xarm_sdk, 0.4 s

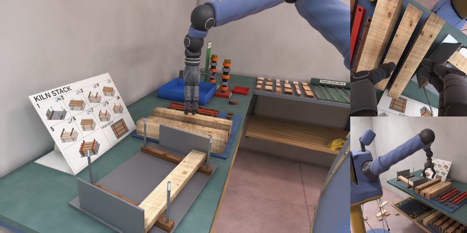R 710 -171 1025, -1 1 -100, -65 76 1, 64, tips 0 -44 176, 15 42 178, -15 43 178. Base. Camera 193 617 1372, 55 -74 -39, -79 -61 5
arm.set_servo_cartesian([710.3, -171.4, 1025.3, 179.2, 0.0, -139.7])
arm.set_gripper_position(359)
arm.move_thumb(0.0, -44.2, 176.3)
arm.move_index(15.2, 42.3, 177.6)
arm.move_middle(-15.2, 43.0, 177.6)
base.move(0.0, 0.0, 0.0)

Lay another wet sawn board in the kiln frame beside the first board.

arm.set_servo_cartesian([754.8, -258.5, 1032.4, 179.8, -0.1, -156.2])
arm.set_gripper_position(362)
arm.move_thumb(0.0, -43.9, 176.4)
arm.move_index(15.2, 42.7, 177.7)
arm.move_middle(-15.2, 42.5, 177.7)
